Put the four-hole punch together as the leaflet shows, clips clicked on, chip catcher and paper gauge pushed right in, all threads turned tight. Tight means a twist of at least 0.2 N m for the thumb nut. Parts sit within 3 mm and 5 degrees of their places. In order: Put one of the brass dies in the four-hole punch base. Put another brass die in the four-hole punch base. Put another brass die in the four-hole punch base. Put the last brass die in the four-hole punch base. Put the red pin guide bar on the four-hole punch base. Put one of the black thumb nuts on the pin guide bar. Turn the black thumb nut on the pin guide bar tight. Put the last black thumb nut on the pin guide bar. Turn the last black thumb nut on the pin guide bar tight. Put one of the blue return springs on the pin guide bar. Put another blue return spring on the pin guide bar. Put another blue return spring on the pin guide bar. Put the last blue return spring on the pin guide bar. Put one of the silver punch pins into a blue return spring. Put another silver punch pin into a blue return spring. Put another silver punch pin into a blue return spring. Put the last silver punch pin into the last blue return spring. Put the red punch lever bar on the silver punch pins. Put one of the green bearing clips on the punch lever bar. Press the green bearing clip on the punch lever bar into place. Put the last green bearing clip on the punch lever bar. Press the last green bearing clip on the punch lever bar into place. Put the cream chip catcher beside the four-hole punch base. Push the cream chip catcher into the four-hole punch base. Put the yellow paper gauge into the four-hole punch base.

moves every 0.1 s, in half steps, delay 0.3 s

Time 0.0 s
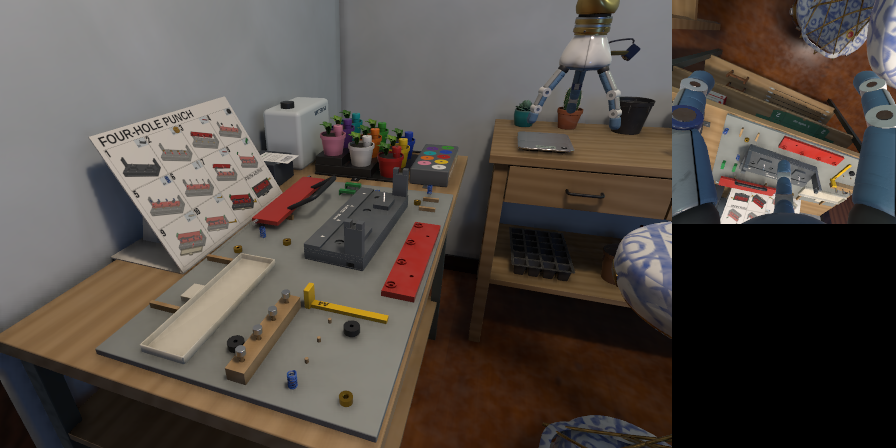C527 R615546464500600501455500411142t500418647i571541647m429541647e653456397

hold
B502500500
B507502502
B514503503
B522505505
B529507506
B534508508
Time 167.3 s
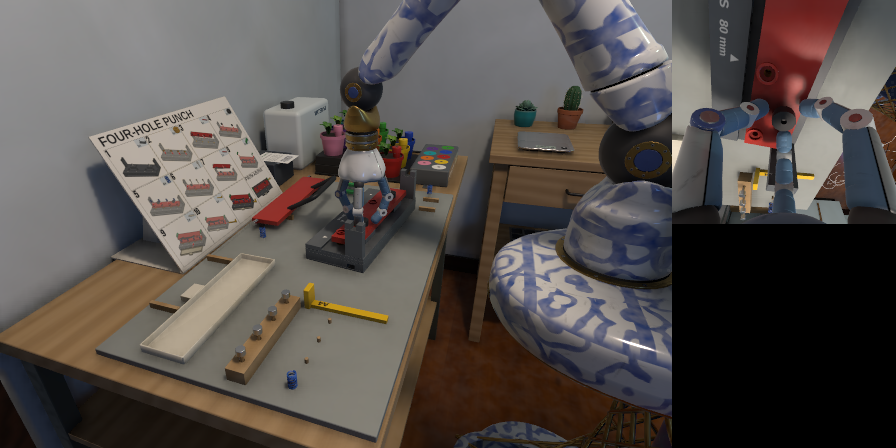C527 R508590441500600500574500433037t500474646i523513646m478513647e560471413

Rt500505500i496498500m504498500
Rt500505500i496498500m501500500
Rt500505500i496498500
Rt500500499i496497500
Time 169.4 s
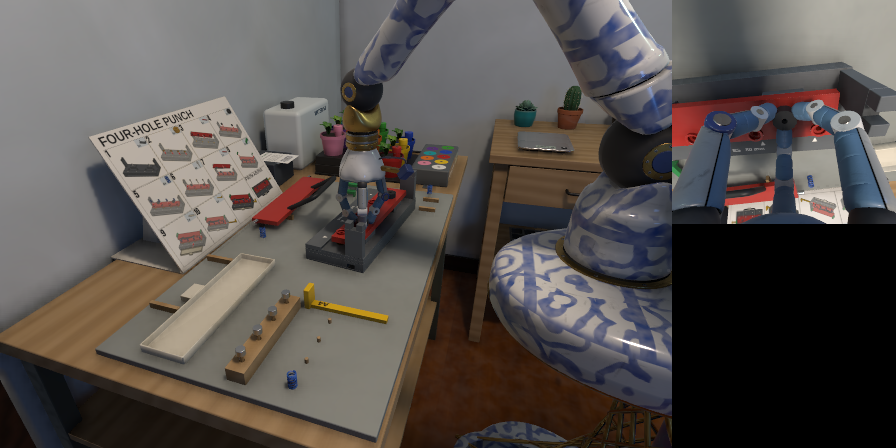C527 R508590441500600500406500465019t500483647i516509646m485509646e553472402

R500498500501612498500e479510468
R500498500500614500500
R500498500500612500500
R500498500501612498500
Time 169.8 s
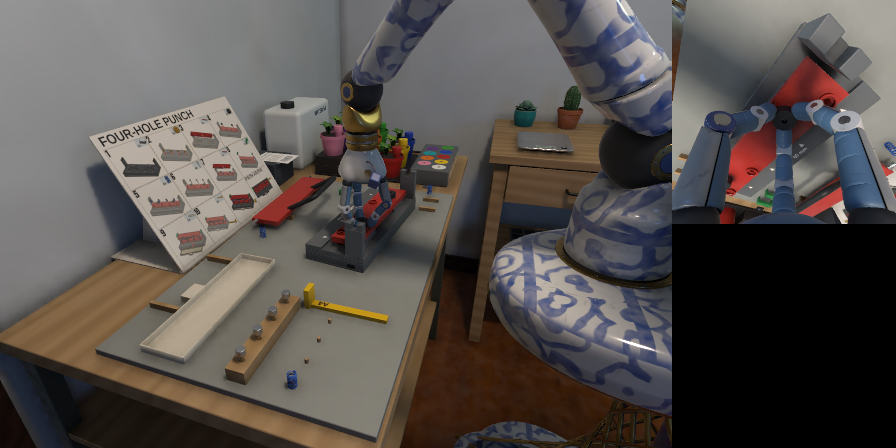C527 R508590440500600500410500544019t500483647i516508646m485509646e550473396

R500498500501612498500e479516465
R500498500503612499500
R500498500500610500500
R499498502500612500500
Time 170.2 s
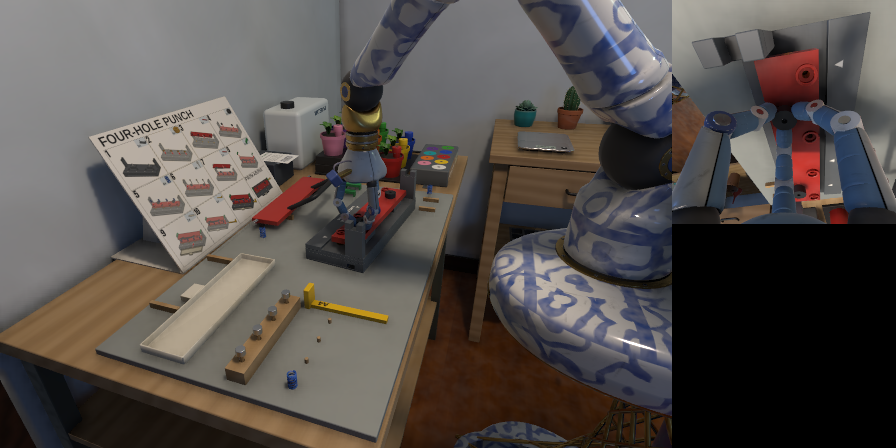C527 R508590440500600499471501596019t500483647i516508646m485509646e546476390

R499498502501612498500
R499498502501612498500e477528464
R499498502501612498500
R501498503503612499500
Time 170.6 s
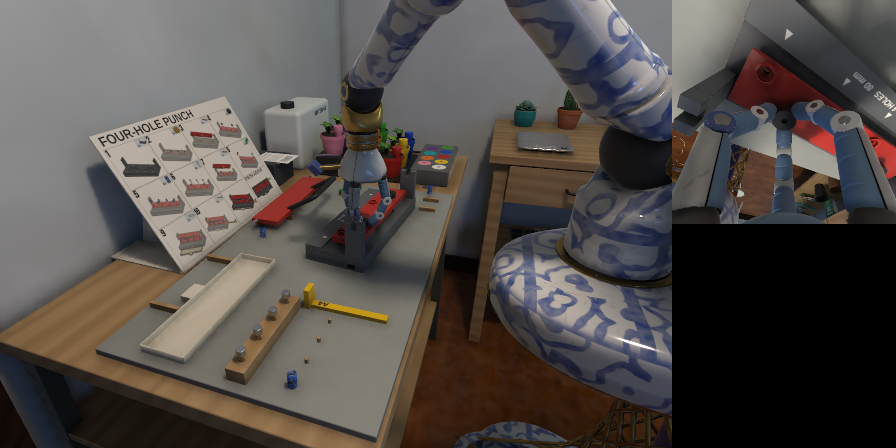C527 R508590440500600499549501587019t500483647i516508646m485509646e541480384

R501498503503612499500
R502498501500612500500
R501498503500612500500e479534472
R502496501501604498500
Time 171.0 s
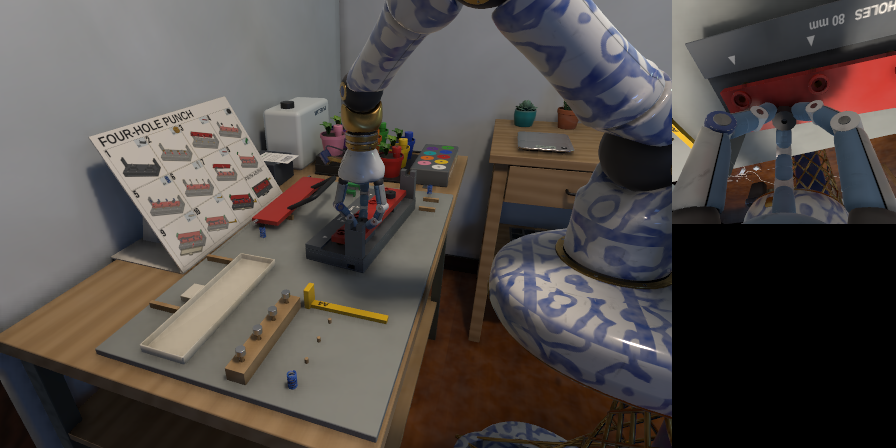C527 R508590440500600500599500514019t500483647i516509646m484509647e535487375

R502496501501568498500
hold
R502496501500504500500t500511495i486494493m513491493
Rt500513494i485493492m514491492
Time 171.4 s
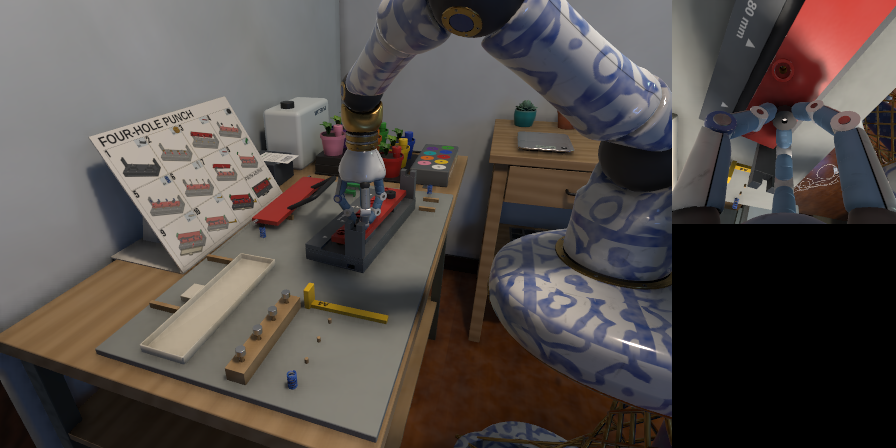C527 R507590440500600500587500451019t500483647i516509646m485509647e532492371

Rt500510495i488494494m512492494
R502498501500498500500t500503498i496498498m504498498
R502498501500494500500t500499500i501500500m500501500
R502498501500488500500t500499500i501500500m499501500
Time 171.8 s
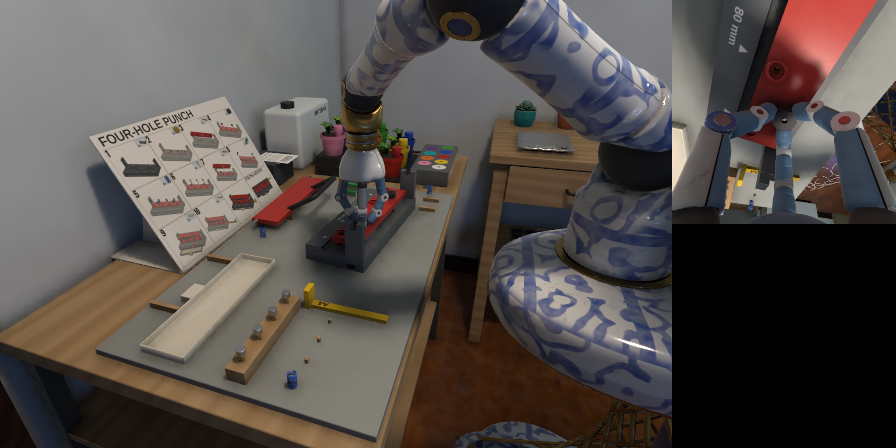C527 R507590440500600500584500446019t500483647i515509646m484509647e532493371

R500500500500476500500t500498500i502501500m499501500
R500500500500444500500t500498500i502501500m499501500
R500500500500412500500t500494500i505503500m496503499e512478519
R500500500500398500500t500494500i506503500m495503499
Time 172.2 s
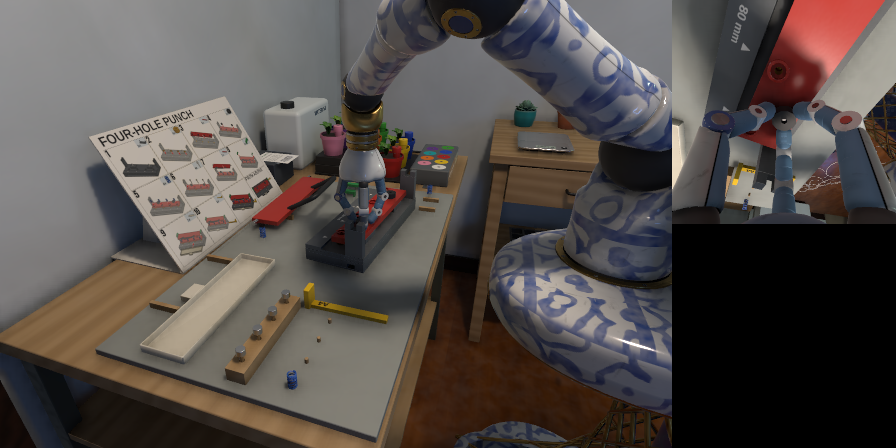C527 R508590440500600500588500452023t500481647i517510646m482510647e532493371

R500498500500394500500i504502500
R500498500499394502500m498501500
R500500500499394502500
R500500500500394500500e517478526
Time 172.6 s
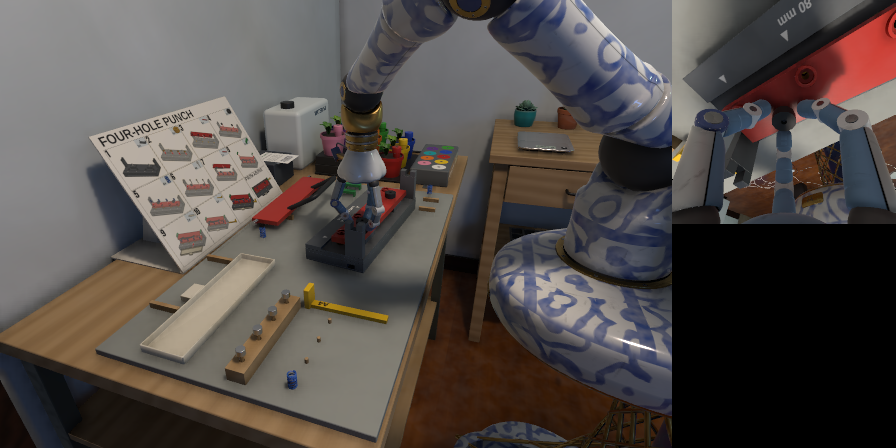C527 R508590440500600500599500512034t500475647i522513646m479513646e535488374

R500498500500394500500
R501498498500394500500
R502500501499394502500
R502500501497394501500e518484529
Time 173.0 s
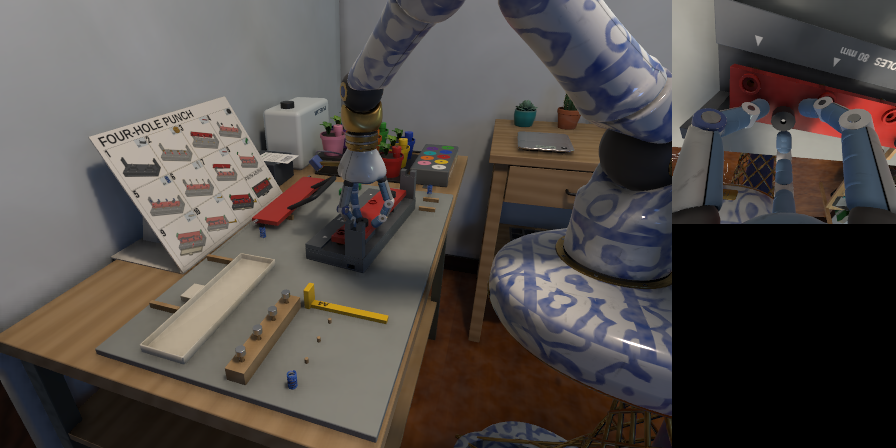C527 R507590440500600500562500579036t500474647i522513646m477513646e539482380

R500500500498394499500
R498498499500396500500
R500498500499394502500
R502500501499396502500
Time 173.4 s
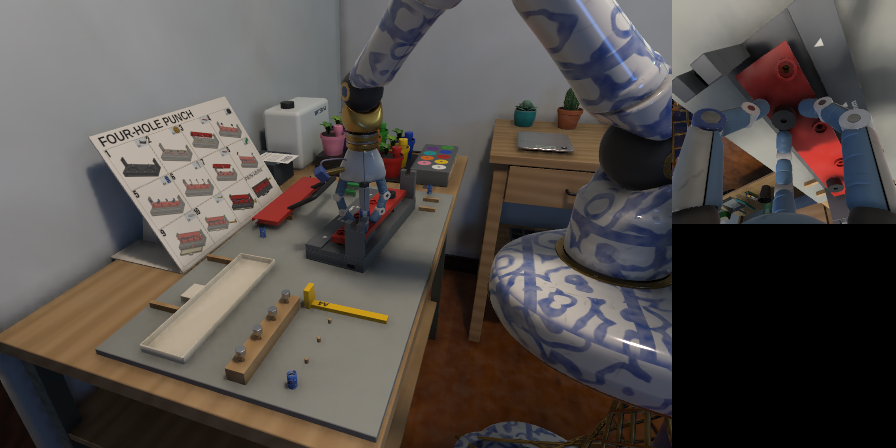C527 R508590441500600499490501599036t500474647i522513646m477513646e543478387

R500500500499394502500
R500500500500394500500
R500498500500394500500e512492523
R500500500500392500500
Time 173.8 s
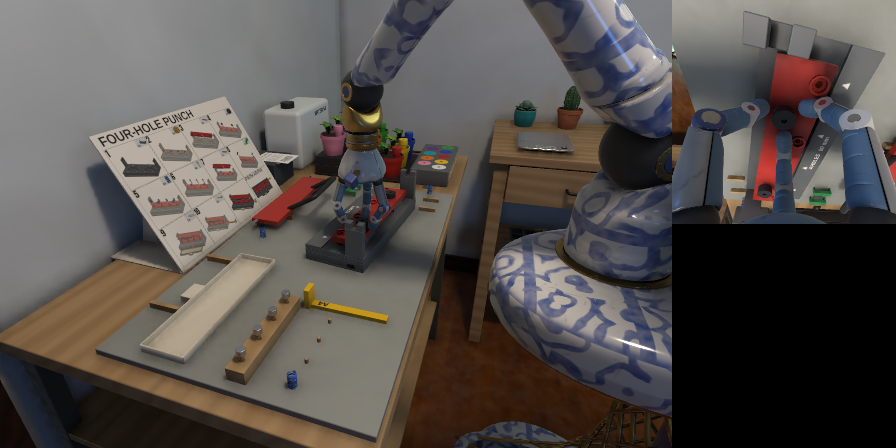C527 R508590440500600500423500564036t500474647i522513646m477513646e548475393

R500500500500394500500
R500500500498394499500
R500498500497394501500
R500500500499394502500
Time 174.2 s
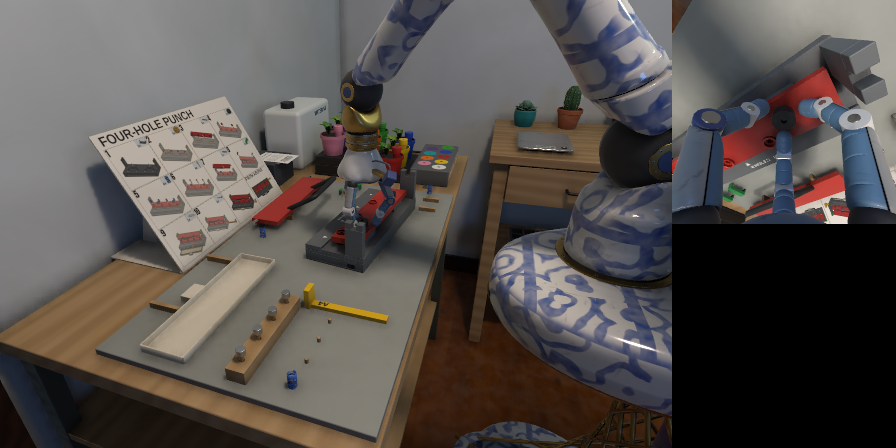C527 R508590440500600500400500492036t500474647i522513646m477513646e551473398

R502500501499394502500e512496519
R501500498500396500500
R500498500500402500500
R500498500500436500500
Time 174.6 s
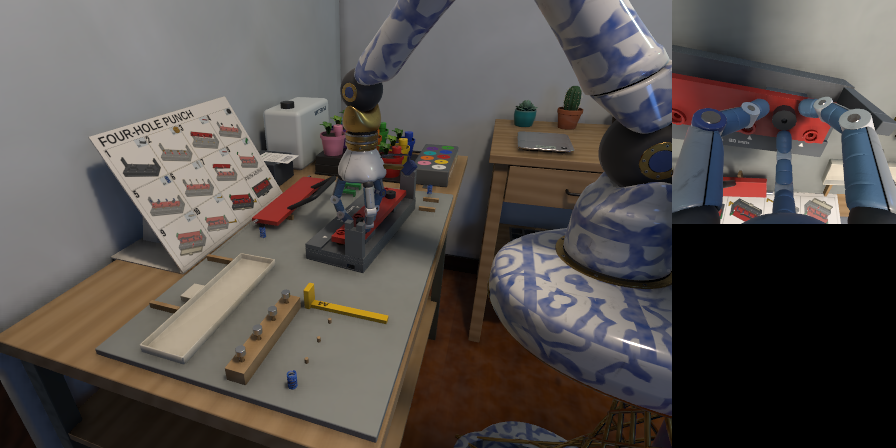C527 R508590441500600500434500425036t500474647i522513646m477513646e554472404

hold
hold
hold
Rt500503500i498499500m502499500
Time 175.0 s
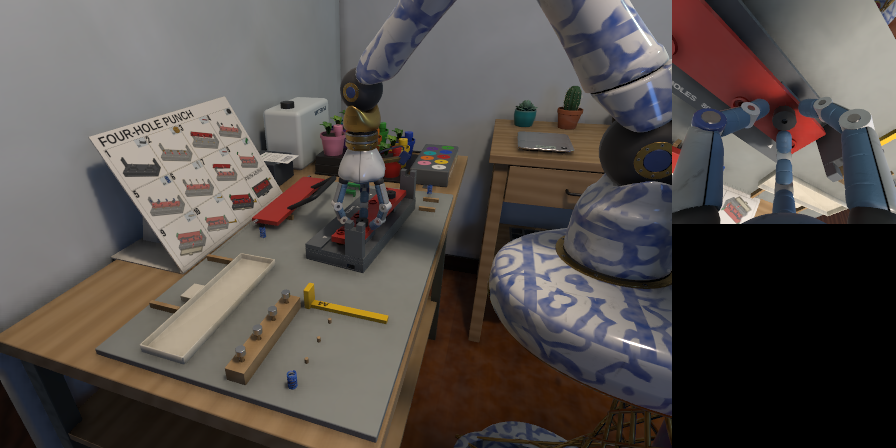C527 R508590441500600500485500401036t500474647i522513646m477513646e556471407

Rt500505500i496498500m504498500
Rt500505500
Rt500505500i496498500m504498500
Rt500505500i496498500m504497500
Rt500505500i496497500m504497500
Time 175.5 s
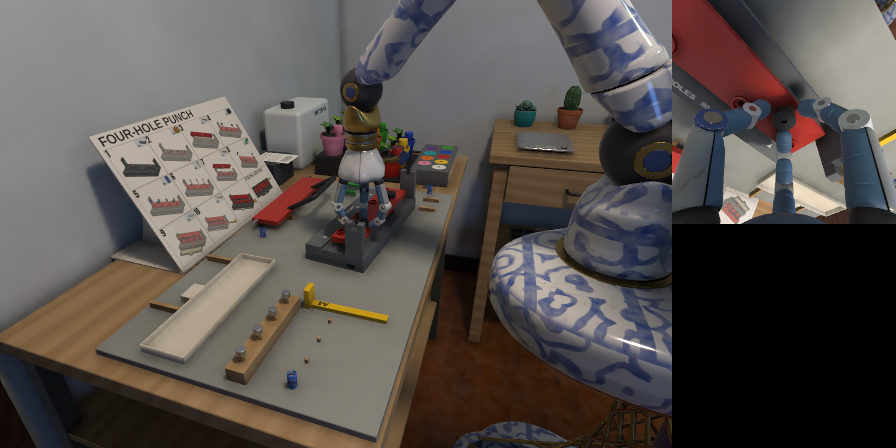C527 R508590440500600500485500401032t500477647i521512647m479512646e556471407

Rt500501500i496497500m504497500
Rt500502499i499499499m501500499
Rt500512494i487493493m513493493
Rt500522488i476486484m524486484
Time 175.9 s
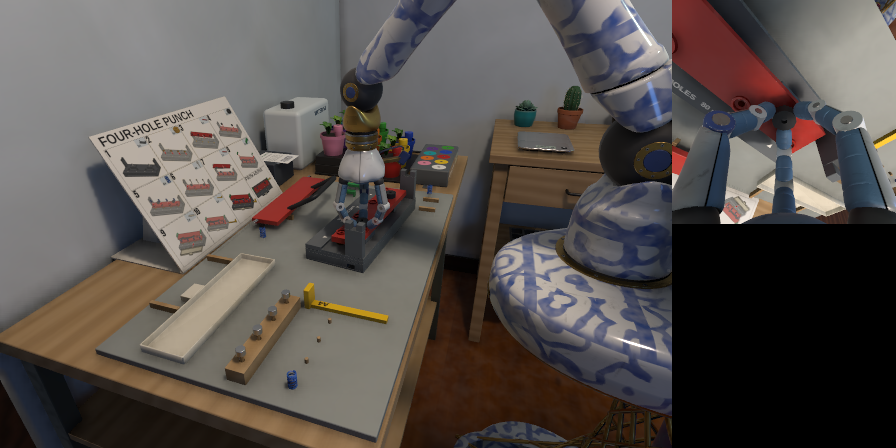C527 R508590441500600500485500401023t500481647i517510647m483510647e556471407

R500500500500506500500t500527484i469482477m531482477
R500500500500546500500
R500498500500588500500i470484478
R500498500500610500500t500523487i472487481m526483481
R500498500500612500500t500525485i469485477m529481477
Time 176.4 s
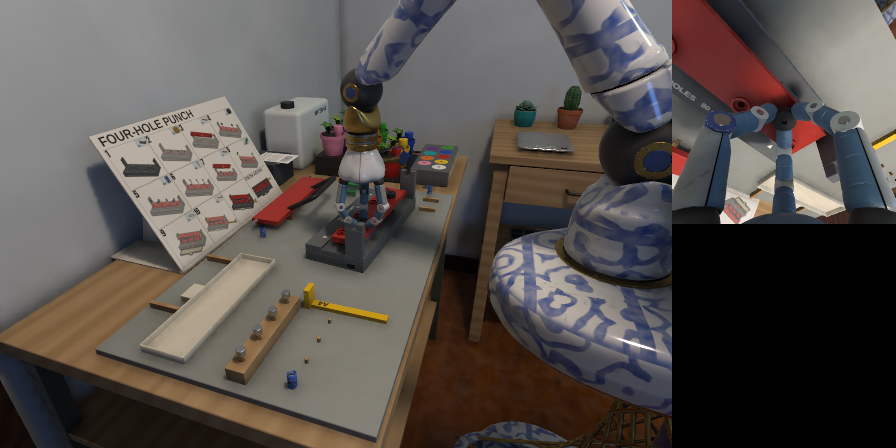C527 R508590441500600500479500402018t500484646i515508646m485509646e556471407

R500498500501614498500
R498498499501614498500e479506468
R498498499501614498500i469486477
R500498500500614500500
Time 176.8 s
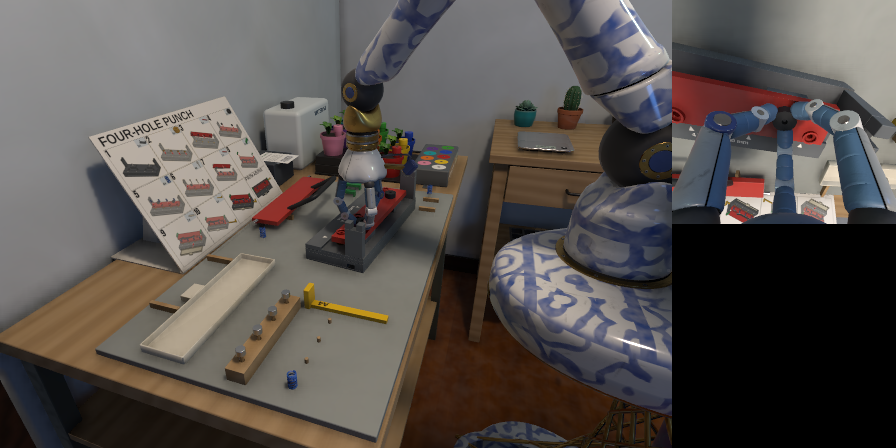C527 R508590441500600499422499437018t500484646i516507646m486510646e554472403

R499498502500614500500
R499498502501614498500
R499498502501612498500i469486478m528481477e480514466
R499498502501614498500
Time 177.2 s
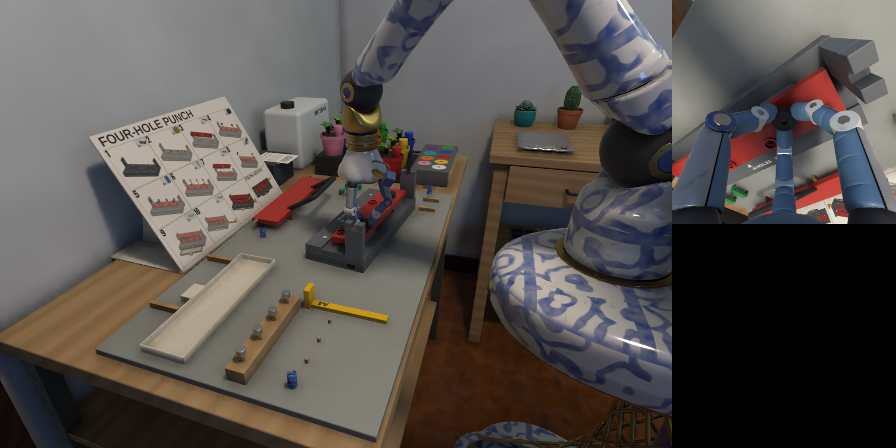C527 R508590440500600499401500515018t500484646i515508646m485509646e550473397

R501498503503614499500
R501498503502606501500
R502498501500568500500t500523487i471489481m525482481
R502498501500528500500t500525485i468488478m527479478
